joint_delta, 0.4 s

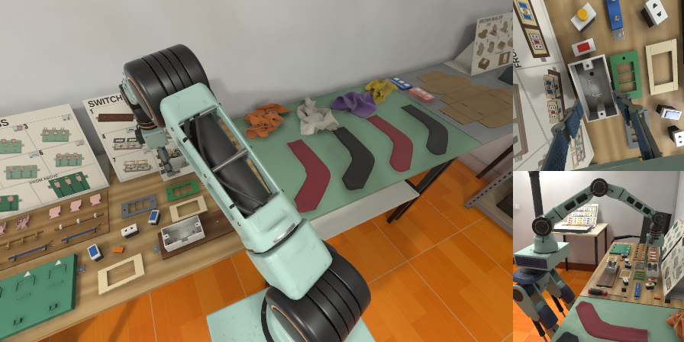R joints -20 53 -5 69 4 58 -78, 626 188 79, 0 0 -100, -100 -6 0, 62. Torso joints 336. Base. Camera -7 106 688, 60 -25 -76, -38 -93 0

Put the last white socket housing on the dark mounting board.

R503339502748490416495491
